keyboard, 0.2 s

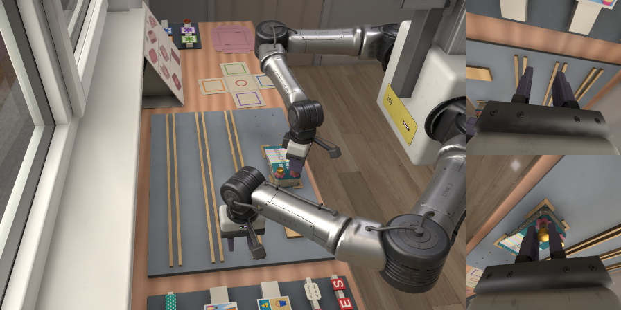R 209 804 871, 1 100 0, -38 0 -93, 19. L 41 779 578, 0 100 0, -99 0 -13, 35. Base. Camera 894, 2 66 75, 100 -3 0

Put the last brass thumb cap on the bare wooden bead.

R> f3 x9
